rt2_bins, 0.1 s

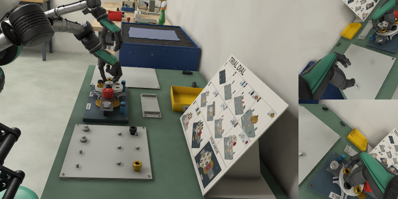R 549 124 69, 0 0 -100, 100 -2 0, 19, tips 14 29 124, 24 63 125, 6 64 125, -10 43 56, -22 42 51. L 543 385 137, 1 0 -100, -89 45 0, 45, tips 15 -16 124, 24 -76 125, 6 -76 125, -10 -41 66, -21 -39 60. Base. Camera 576 -1062 505, 11 91 -40, 99 -8 9

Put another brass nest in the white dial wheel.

0 128 128 128 128 128 128 196 128 128 128 128 130 128 128 130 128 128 128 128 128 128 128 128 128 128 128 128 128 135 128 128 128 128 128 128 128 128 128 128 128 128 128 128 128 128 128 128
